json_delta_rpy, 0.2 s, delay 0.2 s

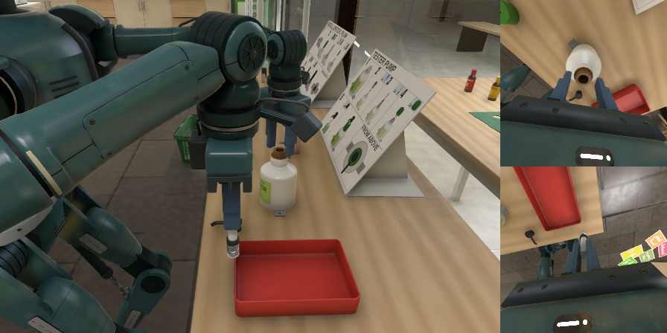R 421 -318 1035, 0 1 -100, -1 -100 -1, 11. L 521 12 967, -1 0 -100, 65 -76 -1, 45. Base. Camera 430 -680 1317, 3 86 -50, 100 -3 0

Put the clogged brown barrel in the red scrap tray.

{"right": {"grip": 0.00}, "left": {"position": {"x": -0.1, "y": -0.1, "z": -0.3}}}
